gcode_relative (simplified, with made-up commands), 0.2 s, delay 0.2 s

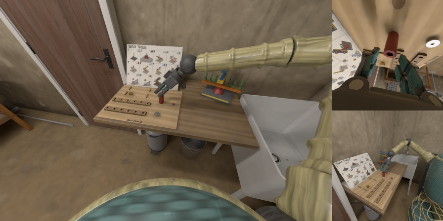R 701 -5 103, 28 58 -76, -90 44 0, 52. Base. Camera 133 -5 477, 72 -4 -69, -6 -100 0

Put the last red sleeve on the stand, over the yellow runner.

G91 G1 X0.1 Y0.3 Z-2.0
